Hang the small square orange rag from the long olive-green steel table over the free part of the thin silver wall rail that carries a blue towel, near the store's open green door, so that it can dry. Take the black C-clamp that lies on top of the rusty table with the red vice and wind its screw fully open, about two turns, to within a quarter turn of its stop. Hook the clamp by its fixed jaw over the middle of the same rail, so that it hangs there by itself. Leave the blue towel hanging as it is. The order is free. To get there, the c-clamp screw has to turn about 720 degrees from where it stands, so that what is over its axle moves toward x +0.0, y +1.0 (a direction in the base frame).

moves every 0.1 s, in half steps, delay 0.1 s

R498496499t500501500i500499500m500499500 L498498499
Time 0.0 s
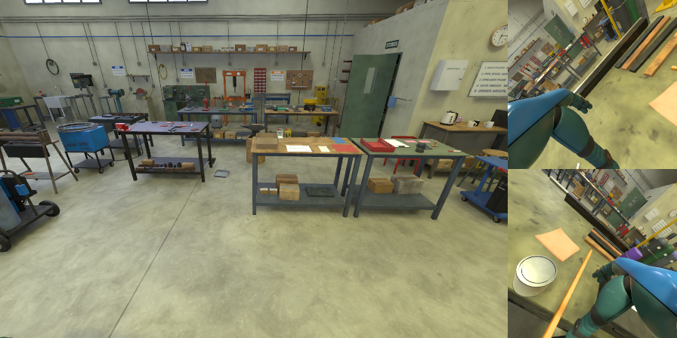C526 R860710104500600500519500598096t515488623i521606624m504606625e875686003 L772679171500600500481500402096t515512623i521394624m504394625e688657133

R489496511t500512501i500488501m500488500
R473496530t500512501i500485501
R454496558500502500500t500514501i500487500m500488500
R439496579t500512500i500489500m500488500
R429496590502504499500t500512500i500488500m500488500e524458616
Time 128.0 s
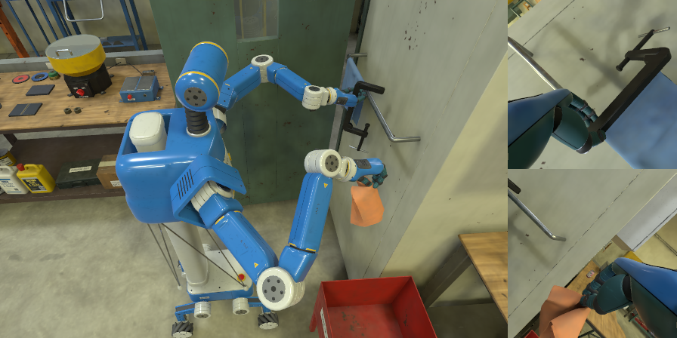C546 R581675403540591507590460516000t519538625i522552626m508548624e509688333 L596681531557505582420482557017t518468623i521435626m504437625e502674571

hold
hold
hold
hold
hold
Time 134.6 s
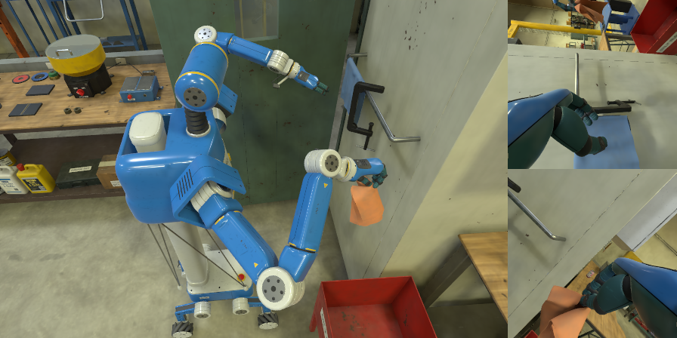C546 R581675403540591507590460516000t519538625i522552626m508548624e510688333 L563688545562570535438517576034t515477624i521429625m504428626e444646581

hold
hold
hold
hold
hold
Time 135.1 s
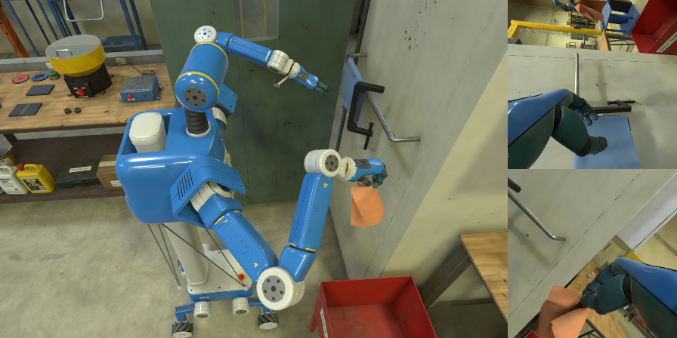C546 R581675403540591507590460516000t519538625i522552626m508548624e510688333 L563688545562570535438517576034t515477624i521429625m504428626e444646581

hold
hold
hold
hold
hold
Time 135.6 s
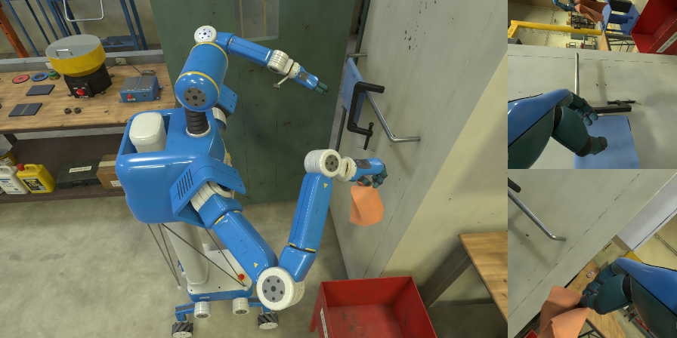C546 R581675403540591507590460516000t519538625i522552626m508548624e510688333 L563688545562570535438517576034t515477624i521429625m504428626e444646581

hold
hold
hold
hold
hold
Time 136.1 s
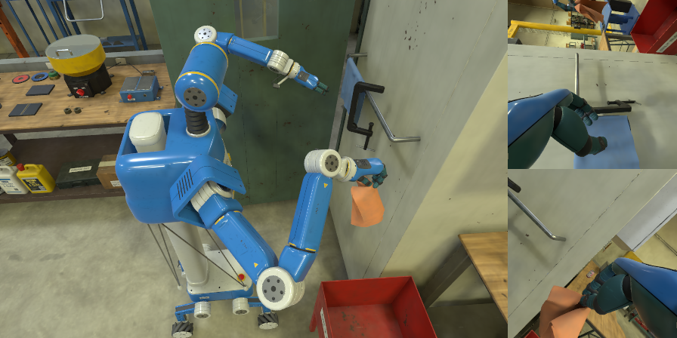C546 R581675403540591507590460516000t519538625i522552626m508548624e510688333 L563688545562570535438517576034t515477624i521429625m504428626e444646581

hold
hold
hold
hold
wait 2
R496488523500502500500
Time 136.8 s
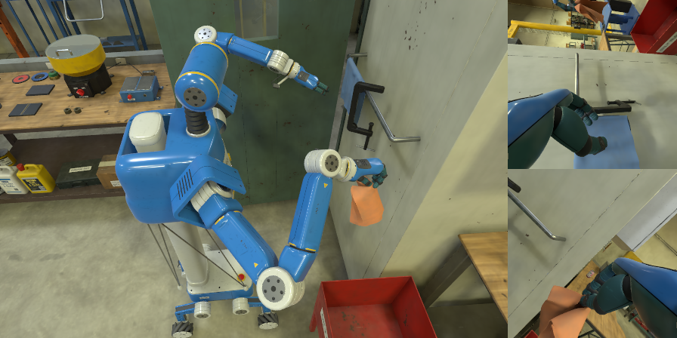C546 R581675403540591507590460516000t519538625i522552626m508548624e510688333 L563688545562570535438517576034t515477624i521429625m504428626e444646581

R494478552500504500500
R492466585500506502500
R491460603500508502500
R493454615498510502500
R493454617498508502500
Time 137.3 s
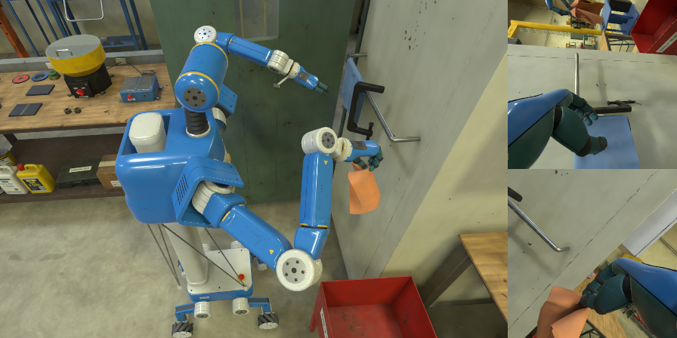C546 R580669421539592505591461511000t519538625i522552626m508548624e526681348 L563688545562570535438517576034t515477624i521429625m504428626e444646581

R493454615500508502500e563420597
R495454614500506502500e543398586
R498454610500506502500e528388581
R502454609500504502500e524406593 L495496497
R506454610502504502500e516414597
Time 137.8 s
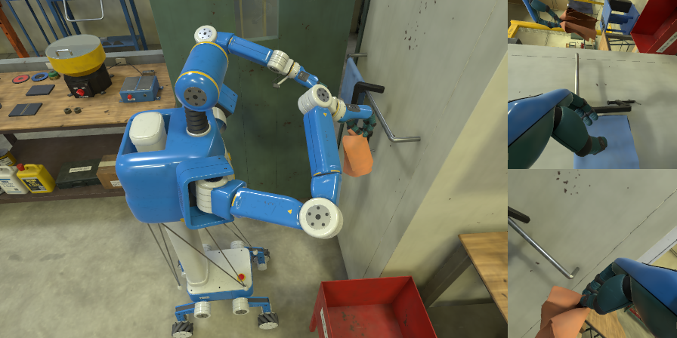C546 R580659448537593502593463506000t519538625i522552626m508548624e537659369 L563688545562570535438517576034t515477624i521429625m504428626e444646581

R511456612e514432605
R515454611500502502500e508442610
R514456607
R515456603500500502500
R516460597
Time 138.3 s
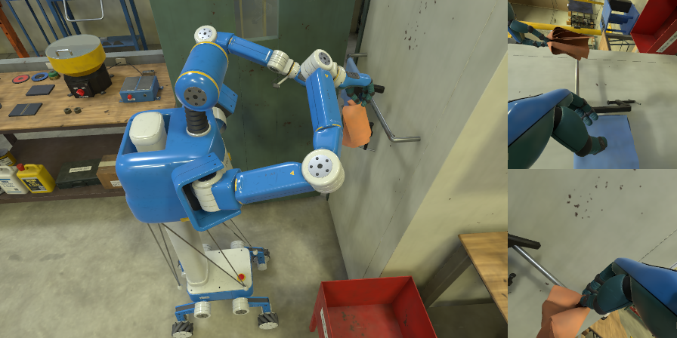C546 R583649474535594501594465505000t519538625i522552626m508548624e538646395 L563688545562570535438517576034t515477624i521429625m504428626e444646581

R514466581
R510472561502500500500
R506482534
hold
hold
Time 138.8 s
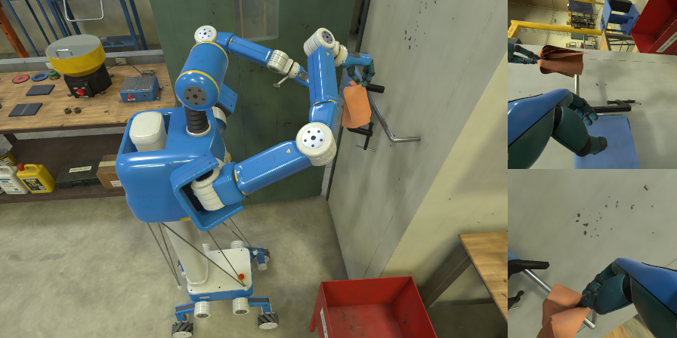C546 R586644488534594501594466505000t519538625i522552626m508548624e536642409 L563688545562570535438517576034t515477624i521429625m504428626e444646581

hold
hold
hold
hold
hold
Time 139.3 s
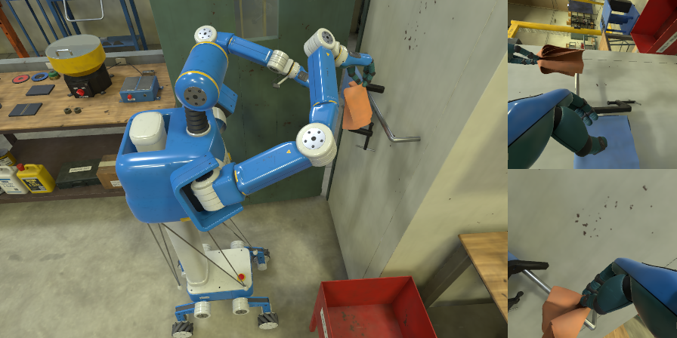C546 R586644488534594502594466505000t519538625i522552626m508548624e536642409 L563688545562570535438517576034t515477624i521429625m504428626e444646581

hold
hold
hold
hold
hold
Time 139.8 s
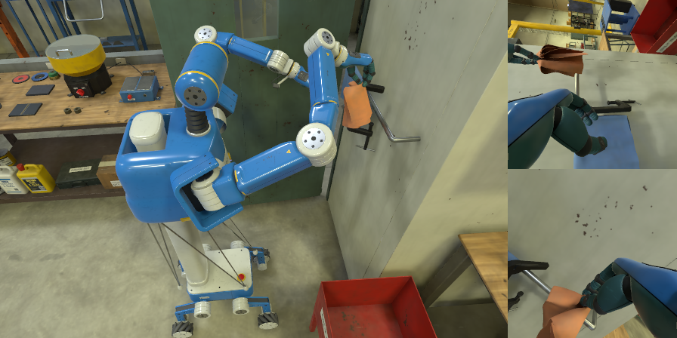C546 R586644488534594502594466505000t519538625i522552626m508548624e536642409 L563688545562570535438517576034t515477624i521429625m504428626e444646581

hold
hold
hold
hold
hold
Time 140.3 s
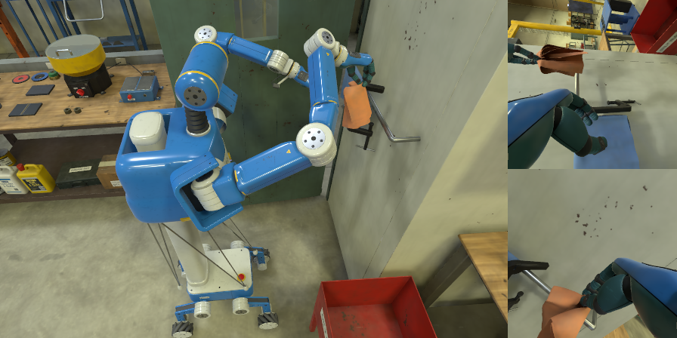C546 R586644488534594502594466505000t519538625i522552626m508548624e536642409 L563688545562570535438517576034t515477624i521429625m504428626e444646581

hold
hold
hold
hold
hold
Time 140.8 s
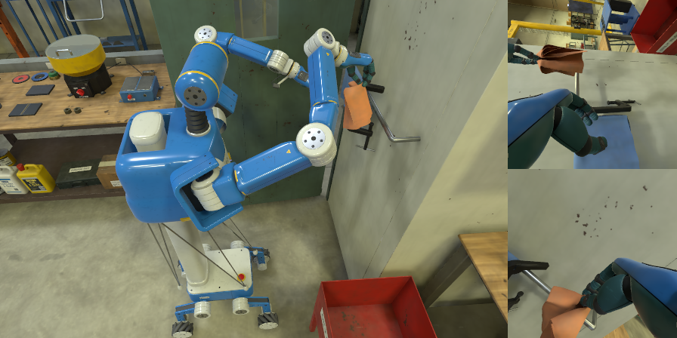C546 R586644488534594502594466505000t519538625i522552626m508548624e536642409 L563688545562570535438517576034t515477624i521429625m504428626e444646581

hold
hold
hold
hold
hold
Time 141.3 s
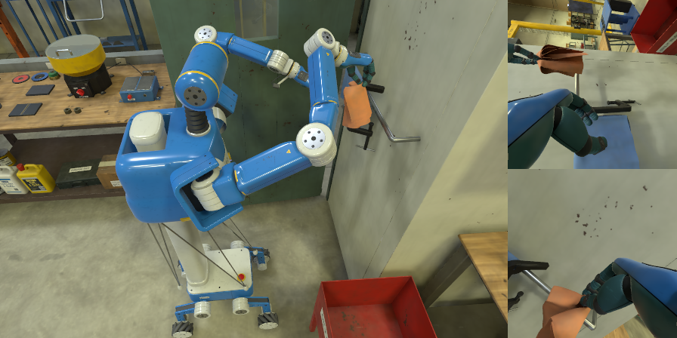C546 R586644488534594502594466505000t519538625i522552626m508548624e536642409 L563688545562570535438517576034t515477624i521429625m504428626e444646581

hold
hold
hold
hold
hold
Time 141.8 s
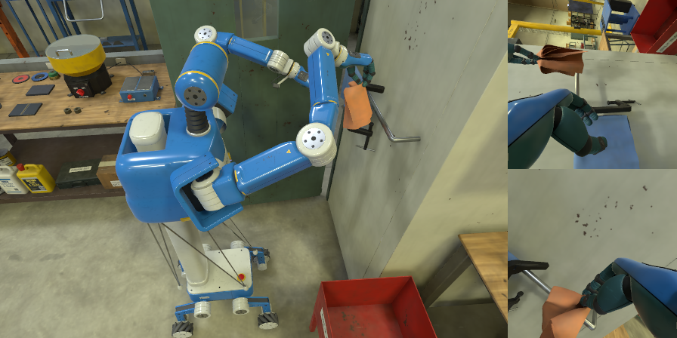C546 R586644488534594502594466505000t519538625i522552626m508548624e536642409 L563688545562570535438517576034t515477624i521429625m504428626e444646581

hold
hold
hold
hold
hold
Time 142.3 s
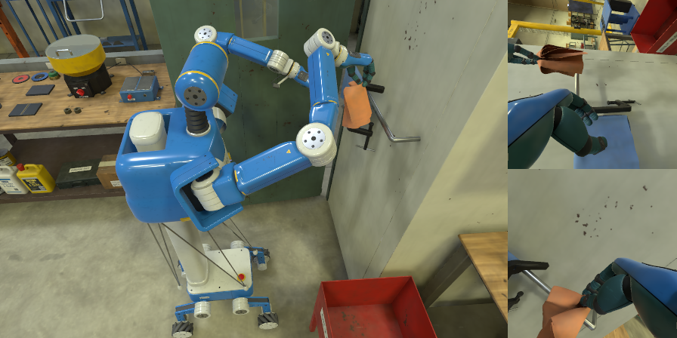C546 R586644488534594502594466505000t519538625i522552626m508548624e536642409 L563688545562570535438517576034t515477624i521429625m504428626e444646581

hold
hold
hold
hold
hold
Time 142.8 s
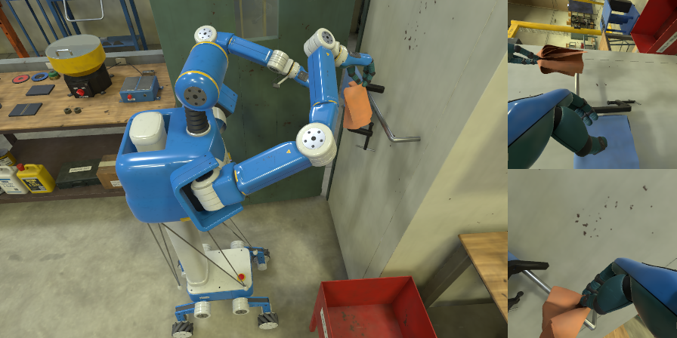C546 R586644488534594502594466505000t519538625i522552626m508548624e536642409 L563688545562570535438517576034t515477624i521429625m504428626e444646581

R516496497
R538492500
R565490499
R577490501
R581492501
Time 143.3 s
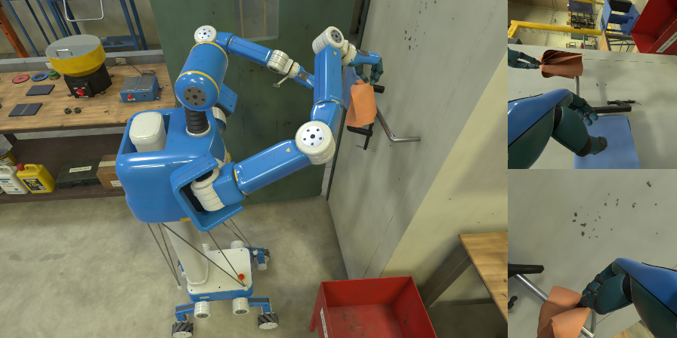C546 R596643488534594501594466504000t519538625i522552626m508548624e536642412 L563688545562570535438517576034t515477624i521429625m504428626e444646581

R577494501
R567494501
R559496500
R551498500
R549500500
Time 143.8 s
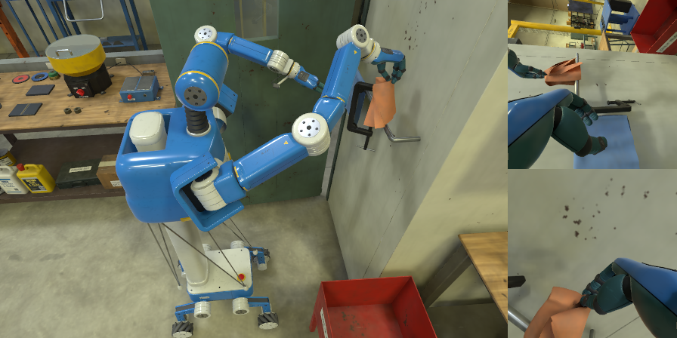C546 R612643489534594501594466504000t519538625i522552626m508548624e534642421 L563688545562570535438517576034t515477624i521429625m504428626e444646581

R540500499502498500500
R530500499
hold
R503498495500500498500
hold
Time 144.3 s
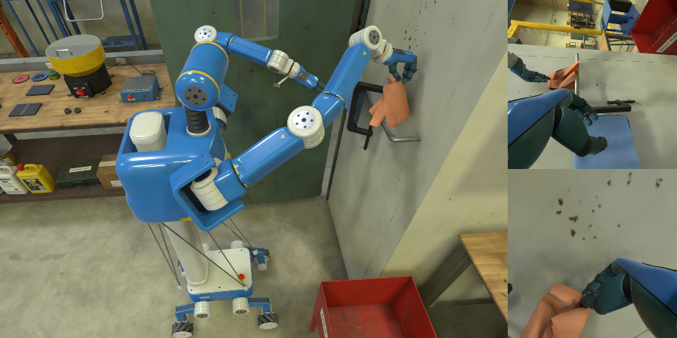C546 R619643490534594502594466505000t519538625i522552626m508548624e531642427 L563688545562570535438517576034t515477624i521429625m504428626e444646581

hold
hold
hold
hold
hold
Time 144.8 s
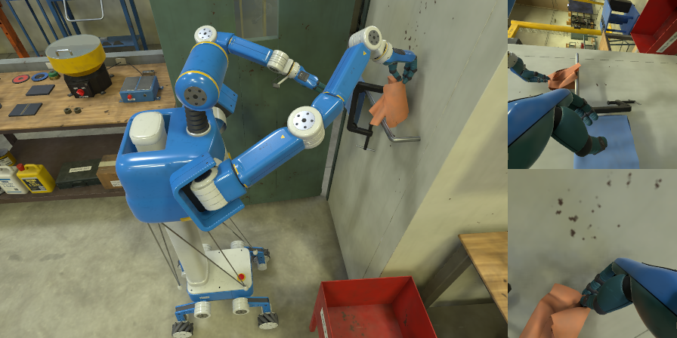C546 R619643489534594502594466505000t519538625i522552626m508548624e531642427 L563688545562570535438517576034t515477624i521429625m504428626e444646581

R495498495
hold
hold
hold
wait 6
R489502496
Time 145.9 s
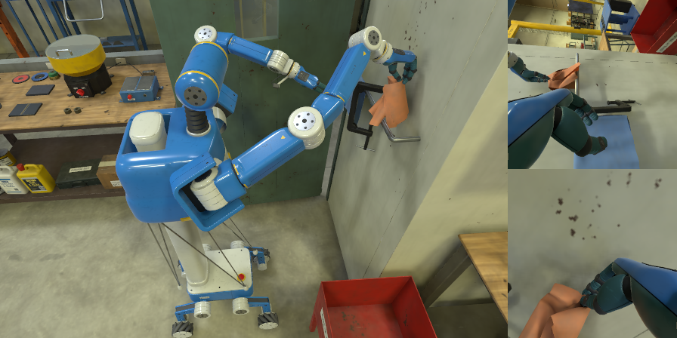C546 R619644489534594502594466505000t519538625i522552626m508548624e532642427 L563688545562570535438517576034t515477624i521429625m504428626e444646581

R483508495
R477518494500502500500e513508469
R472522492e515510467
R470528493
R471530495
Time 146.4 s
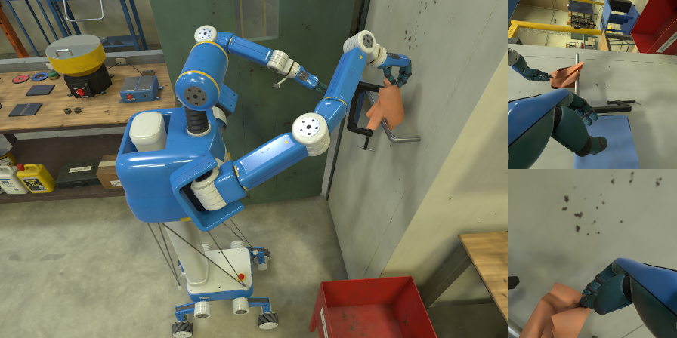C546 R615648489534594502594466505000t519538625i522552626m508548624e535644419 L563688545562570535438517576034t515477624i521429625m504428626e444646581

R475532496
R477536496
R481538497
R485536496
R489534496
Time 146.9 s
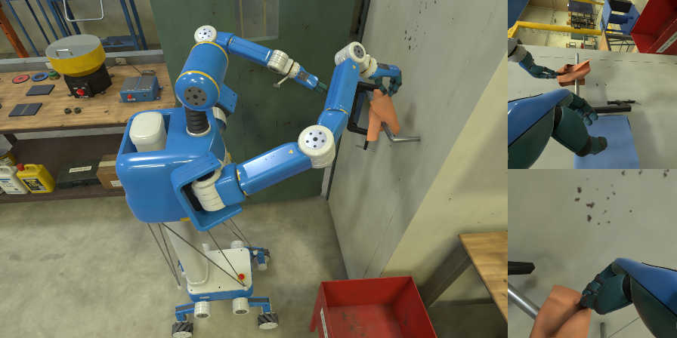C546 R610657488534594502594466505000t519538625i522552626m508548624e538650414 L563688545562570535438517576034t515477624i521429625m504428626e444646581

R489532496
R491528497
R493520497
R495510497
hold
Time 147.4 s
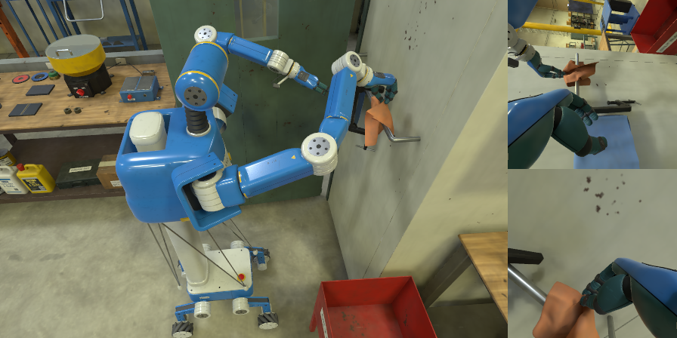C546 R609663488534594502594466505000t519538625i522552626m508548624e540653411 L563688545562570535438517576034t515477624i521429625m504428626e444646581

hold
hold
hold
hold
hold
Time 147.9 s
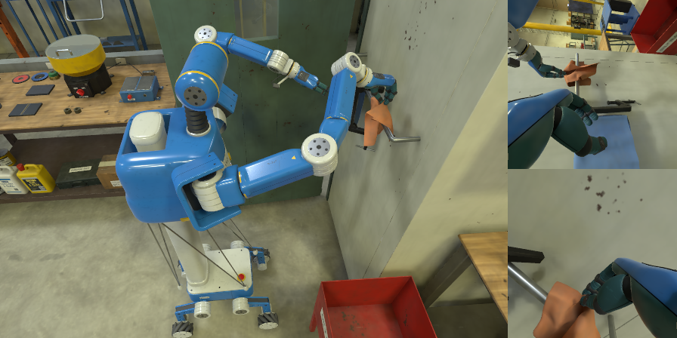C546 R609663488534594502594466505000t519538625i522552626m508548624e540654411 L563688545562570535438517576034t515477624i521429625m504428626e444646581

hold
hold
hold
hold
hold
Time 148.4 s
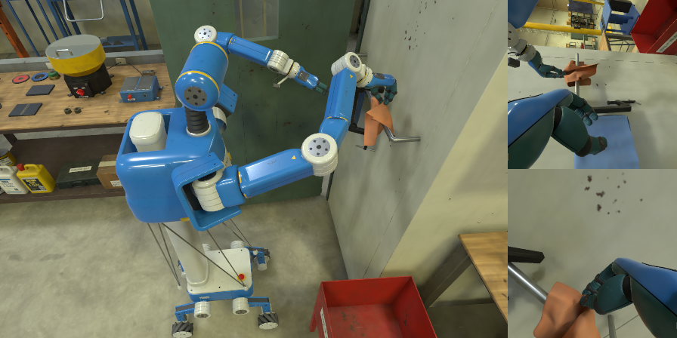C546 R609663488534594502594466505000t519538625i522552626m508548624e540653411 L563688545562570535438517576034t515477624i521429625m504428626e444646581

hold
hold
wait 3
R497504496
R497510496
R497520496
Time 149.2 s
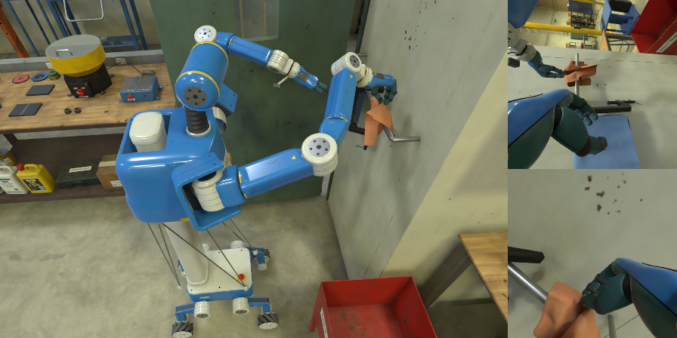C546 R609664488534594502594466505000t519538625i522552626m508548624e540654411 L563688545562570535438517576034t515477624i521429625m504428626e444646581

R497524496
R495528497
R496526499
R498520498
R498514498
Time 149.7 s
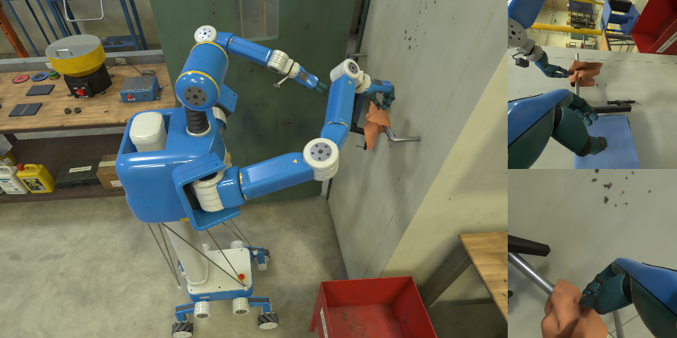C546 R609670488534594502594466504000t519538625i522552626m508548624e541658410 L563688545562570535438517576034t515477624i521429625m504428626e444646581

R497508496
hold
hold
hold
hold
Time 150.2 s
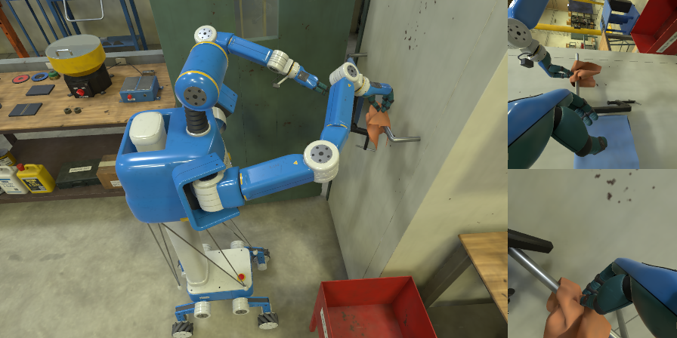C546 R609672488534594502594466505000t519538625i522552626m508548624e541659409 L563688545562570535438517576034t515477624i521429625m504428626e444646581

hold
hold
hold
hold
hold
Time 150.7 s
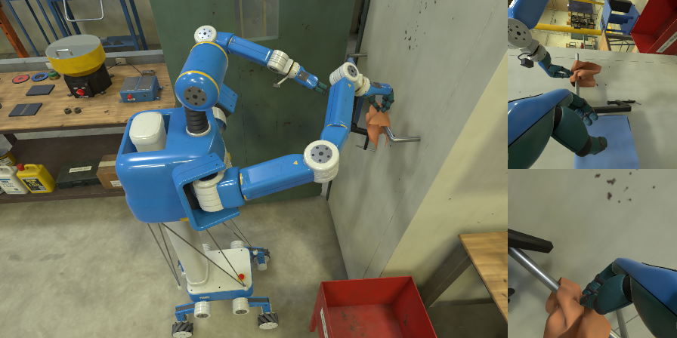C546 R609672488534594502594466505000t519538625i522552626m508548624e541659409 L563688545562570535438517576034t515477624i521429625m504428626e444646581

hold
hold
hold
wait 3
Rt500529486i497481491m497494496
R497496496t498510495i499498498m497505500
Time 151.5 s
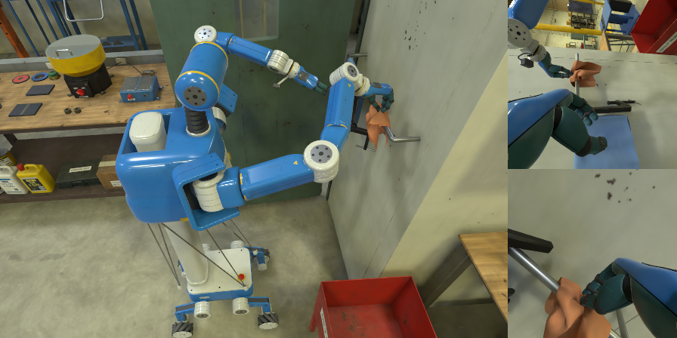C546 R609672488534594502594466505000t518538625i522552626m507548624e541659409 L563688545562570535438517576034t515477624i521429625m504428626e444646581

Rt497492499i499512499m498514501
Rt497486500i499516500m499514501
Rt498483501i499516499m499518501
Rt499491501i500507500m500510501
Ri500501500m500504501
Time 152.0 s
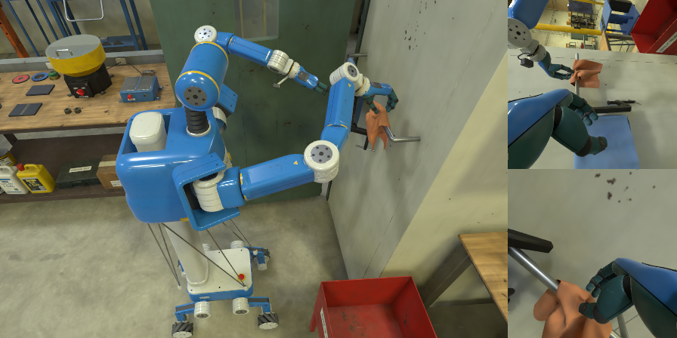C546 R609672488534594502594466505029t515525624i521570625m504569625e541658409 L563688545562570535438517576034t515477624i521429625m504428626e444646581

Rt500501500
R498496498t500501500
hold
R498494498e499494504
R497492496e498492500
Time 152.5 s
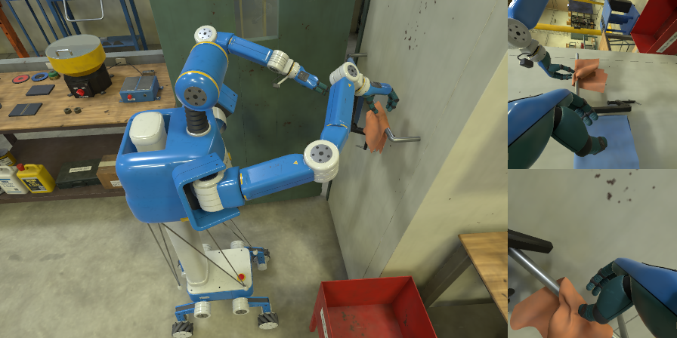C546 R609672489534594502594466505028t515525624i521569626m504569625e541658410 L563688545562570535438517576034t515477624i521429625m504428626e444646581

R497490496
R497492496
R497492496
R497490496
R497486496
